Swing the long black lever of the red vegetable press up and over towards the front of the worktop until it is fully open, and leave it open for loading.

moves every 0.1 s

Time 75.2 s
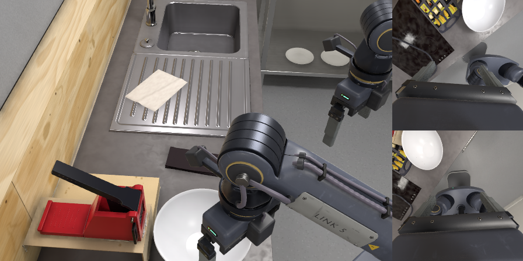C546 R574647397500600500576500565110e645621392 L514648332500600500576500565110e581621309

R501500500 L501499500
L495500498501499501500
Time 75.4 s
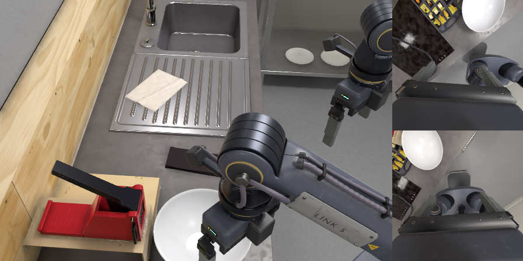C546 R574648397500600500576500565110e645621392 L514648332500600500576500565110e581621309

L484501496502497503500
L471503499503494506500
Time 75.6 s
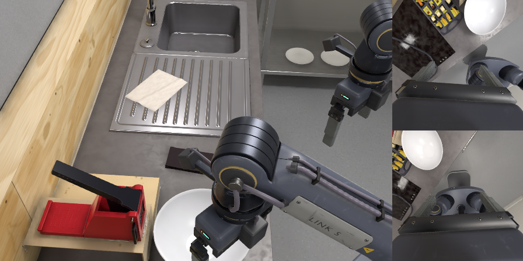C546 R574648398500600500576500565110e645621392 L509648331498600502574501567110e580621308

R501499499 L460505505503492508500
L453507516504490509500
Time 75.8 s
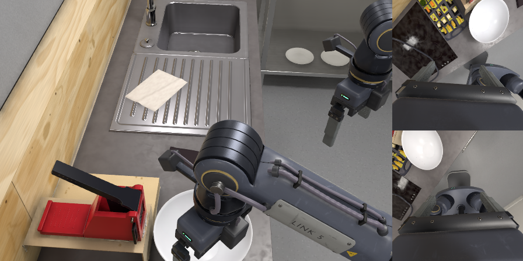C546 R574647397500600500576500565110e645621392 L500649333492600504569503572110e575621307

L450508526505489510500
L452509533505488511500
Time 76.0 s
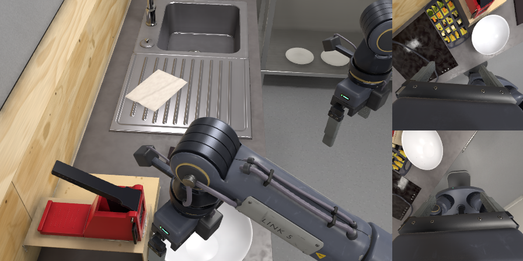C546 R574647397500600500576500565110e645621391 L490651339485599506563505577110e567622304

L455509538505488511500
L458509541506489511500
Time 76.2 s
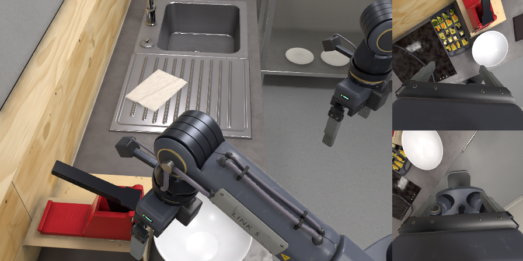C546 R574647397500600500576500565110e645621391 L481653346477597507556507583110e555626299

L459510544506489512500
L461510546506489512500
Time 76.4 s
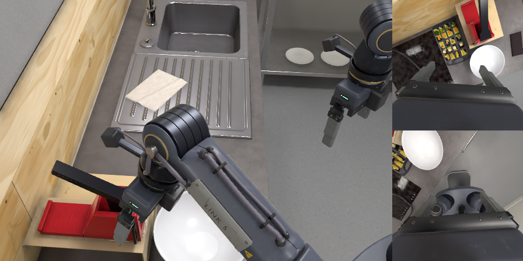C546 R573647397500600500576500565110e645621391 L472656355469595509549508587110e542631297

L464511546506489511500e456520517
L464513547506488511500e460520523
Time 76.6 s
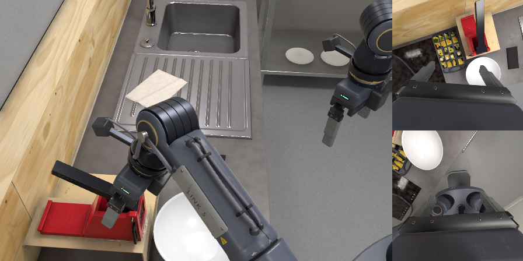C546 R574647397500600500576500565110e645621391 L464658364462592510541507591110e533635301

L464514545505488512500e467517527
L465515545505489512500e472516531
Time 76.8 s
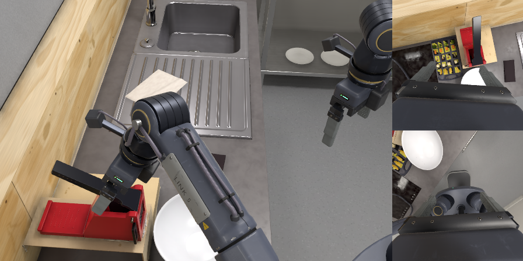C546 R574647397500600500576500565110e645621391 L457662374454588509532507594110e526639306

L464516544506489512500e475517533
L464519542506488512500e477518535
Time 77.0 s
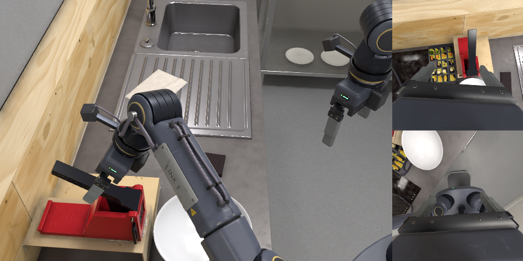C546 R574647397500600500576500565110e645621391 L449665383447584509524505597110e521642313

L463521540505488512460e479519536
L463524535505489511460e482521535
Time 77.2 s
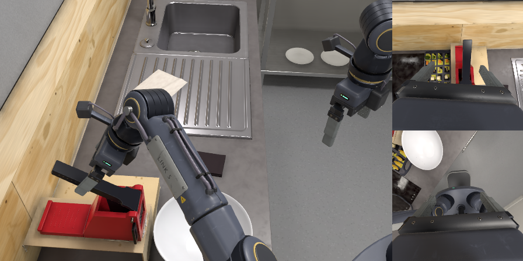C546 R574647397500600500576500565110e645621391 L442670390440580507516503599110e516646321

L462528531505491510460e483523533
L463530523503493507500e485525529
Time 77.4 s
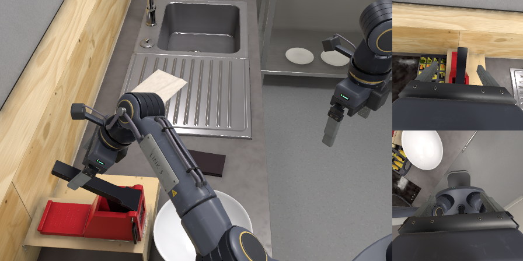C546 R574647397500600500576500565110e645622391 L433677396435576506509501600091e513651327

L467530516502497504464e485524524
L474526508
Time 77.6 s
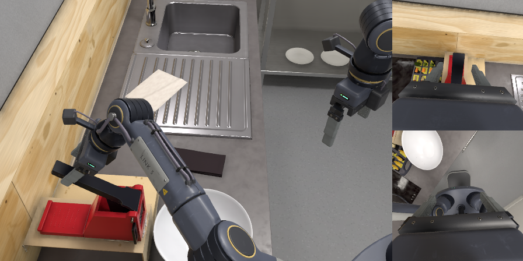C546 R574648397500600500576500565110e645621391 L427683399434575505508500600070e510656333

L479522504
L485515502
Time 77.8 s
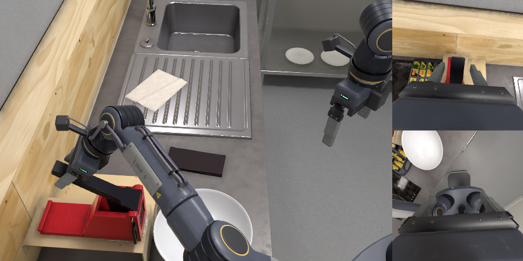C546 R574647397500600500576500565110e645622391 L422687400434575505508500600062e508660335

L491510501
L497505500
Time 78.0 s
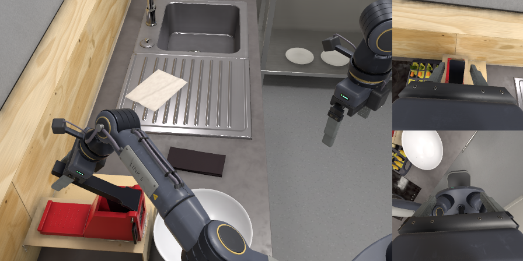C546 R574647397500600500576500565110e645622391 L421689400434575506508500600062e507661336

L500501499
hold
hold
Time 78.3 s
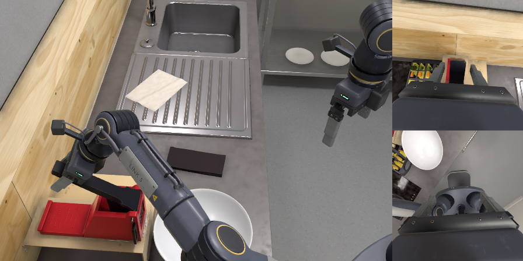C546 R574647397500600500576500565110e645622391 L420690400433574505508500600062e507662336

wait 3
L503498500
L504498500
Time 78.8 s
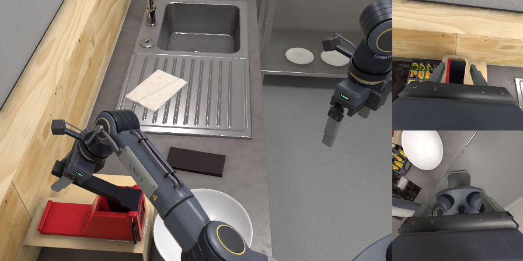C546 R574647397500600500576500565110e645622391 L421689400433574505508500600062e507662336

hold
hold
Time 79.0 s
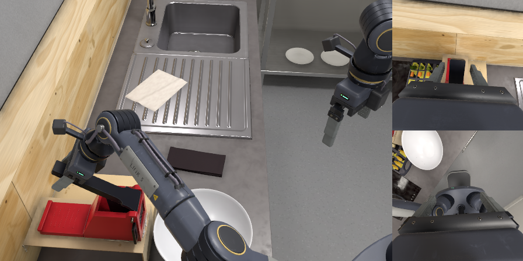C546 R574647397500600500576500565110e645622391 L421689400433574505508500600062e507661336

hold
L501498500500500500463
hold
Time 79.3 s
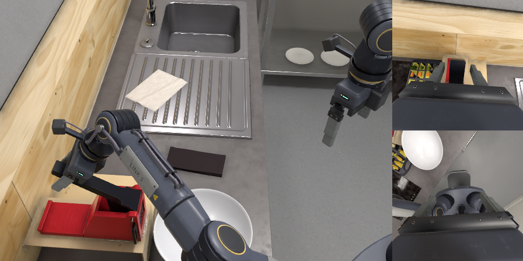C546 R574647397500600500576500565110e645622391 L421689400434574505508500600062e507661336

L502499500
hold
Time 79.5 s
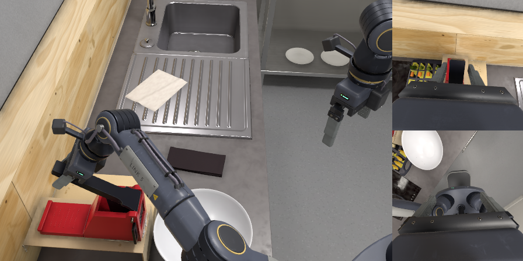C546 R574647397500600500576500565110e645622391 L421689400434575505508500600044e507661336

hold
hold
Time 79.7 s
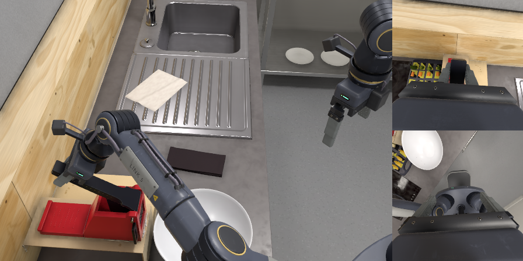C546 R574647397500600500576500565110e645622391 L421689400434575505508500600032e507661336

hold
hold
L504495501
